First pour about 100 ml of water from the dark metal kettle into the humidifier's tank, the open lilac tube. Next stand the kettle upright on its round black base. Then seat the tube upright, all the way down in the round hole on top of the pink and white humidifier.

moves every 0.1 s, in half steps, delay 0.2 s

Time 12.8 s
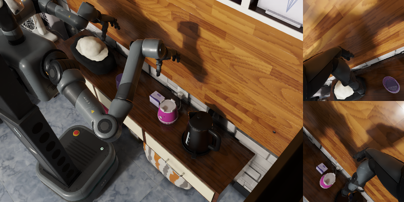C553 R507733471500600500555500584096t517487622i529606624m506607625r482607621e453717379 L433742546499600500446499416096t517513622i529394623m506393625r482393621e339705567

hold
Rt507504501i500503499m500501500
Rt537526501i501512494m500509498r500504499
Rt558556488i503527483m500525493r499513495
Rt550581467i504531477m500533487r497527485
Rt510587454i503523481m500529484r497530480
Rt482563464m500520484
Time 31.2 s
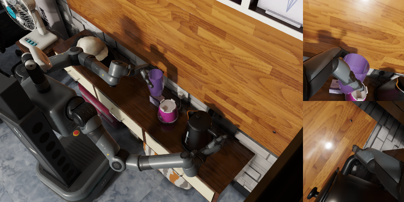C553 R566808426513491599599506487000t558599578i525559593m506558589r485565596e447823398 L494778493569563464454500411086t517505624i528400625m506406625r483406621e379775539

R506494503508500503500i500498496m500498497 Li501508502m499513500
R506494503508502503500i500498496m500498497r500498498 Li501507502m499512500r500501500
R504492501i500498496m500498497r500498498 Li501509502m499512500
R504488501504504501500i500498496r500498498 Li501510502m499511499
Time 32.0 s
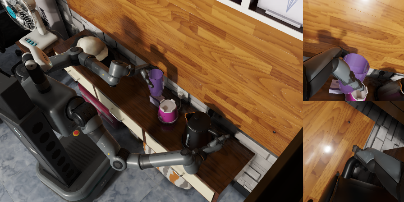C553 R569806427519486597598509482000t557599577i525552590m506554584r485563592e448823399 L494779493569563464454500411085t517505624i528402626m506405625r483406621e379775539

R507458501504512504500i500499496m500499497r500498498 L496496501500500500500i501510502m499512499
R507448504503512506500i500499496m500499497 L496496501t502480503i501511503m499511500
R507436501501512507500i500499496m500499497r500497498 Li501511503m499511500r500499500
R508430500503512508500i500499496m500499497 Li501510502m499510500
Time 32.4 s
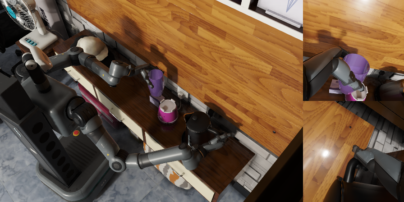C553 R572800427527485595596509474000t557599577i524546586m506550581r485563590e447823397 L494779493569563464454500411087t517506624i529399625m506406625r483407621e379775539

R508432500503514508500i500499496m500499497r500498498 Li501509502m499510499
R507438501503512508500i500499496m500499497r500498498 Lt502479503i501510502m499510499r500501500
R506446500503510508500i500499496m500500497r500498498 Li501510502m499510499r500502500
R504454499503508508500i500499496m500500497r500498498 Li501509502m499509499
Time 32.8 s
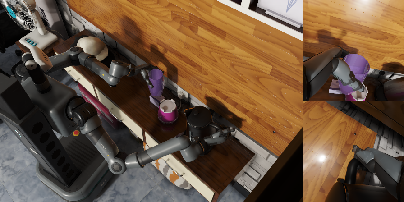C553 R574787427537485592593511465000t557599577i524541582m506547577r485562588e447818392 L494779493569563464454500411088t517507624i529399625m506407626r483406621e379775539

R501466499503506508500i500499496m500500497r500498498 Li501509502m499509500r500499500
R500478497t502499500i500499496m500500497r500498498 Li501509502m499509500r500497500
R499486499501502507500t505498501m500500497r500498498 Li501509502m499509500
R499490499t507497501i500499496m500500497r500498498 Li501508502m499509499r500502500
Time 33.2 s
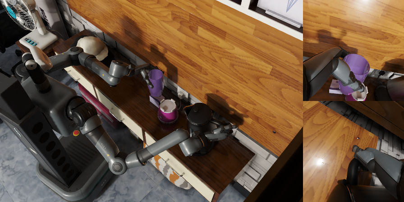C553 R576780427542484590591512460000t557599577i524537578m506544574r485560586e448816390 L494779493569563464454500411087t516507623i528400625m506407626r483406621e379775539

R497492500501500510500t508497502m500500497r500498498 Li501508502m499509499r500504500
Ri500500496m500500497r500498498 Li501508501m499509499
R497492500500500511500i500500496m500500497 Li501508502m499510500r500497500
Rt499500500r500499498 Li501507502m499511500
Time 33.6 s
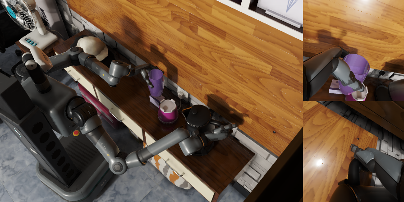C553 R576780427542484589590513459000t566596579i524535575m506543572r486559584e448816391 L494779493569563464454500411086t517506624i528401626m506407625r483408621e379775539

Ri500500496m500500497r500499498 Li501506502m499512500r500498500
Ri500500496 Li501509502m499511500r500504500
Ri500500496m500500497r500499498 Li501510502m499511499r500504500
R497490500 L494494500i501510502m499510499r500501500
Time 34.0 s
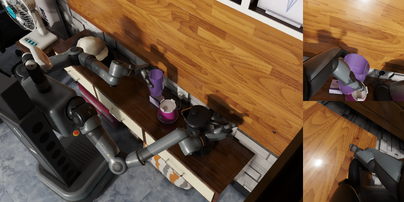C553 R576780427543485589590514459000t567595579i524534574m506542571r486558582e448816391 L494779493569563464454500411086t517505624i529399625m506407626r483405621e379775539

R494488500i500500496r500499498 L492494500i501509502m499509499r500497500
R494488500499498510500m500500497r500499498 L493494501i501508502m499509500
Li501508502m499509500
R497490500500500508500i500500496r500499498 Li501508502m499509500r500503500
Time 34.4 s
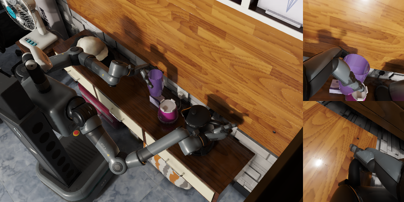C553 R576779427543485589590514459000t567595579i524533574m506541570r486558581e448816391 L494778493569563464454500411087t517507623i528400626m506408626r483406621e379775539

Li501508502m499510500
Ri500500495m500500497r500499498 Li501508502m499510500r500501500
R496486504499500507500 Li501508502m499510499r500497500
R490480510497502506500r500499498 Li502508502m499510499
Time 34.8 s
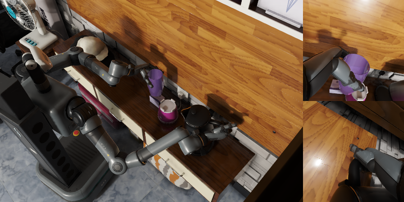C553 R576779427543485589590515459000t567595579i524533573m506541570r486557580e448816390 L494778493569563464454500411086t517506624i528401626m506407626r483408621e378775539

R485468518496502504500 Li502508502m498510499r500499500
R479458527494504503500 Lt502480503i502508502m498509500r500503500
R473446535492506500500m500500497r500499498 Li502508502m498509500r500504500
R468438544489508497500 Li502508502m498509500r500501500
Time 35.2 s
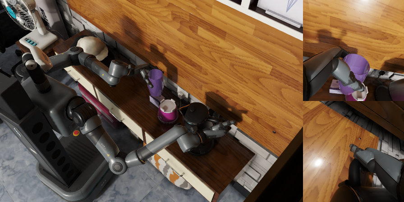C553 R574776430544486589590512458000t567595579i524532573m506540570r486557580e448816391 L494778493569563464454500411086t517506624i528401626m506407626r483405621e378775539

R462426550487508496500 Li502508502m498510499r500497500
R459420555486508494500r500499498 Li502508502m498510499
R456418558487510493500e521514547 Li502508501m498510499
R456420558487510493500e526510548 Li502508502m498509500r500503500
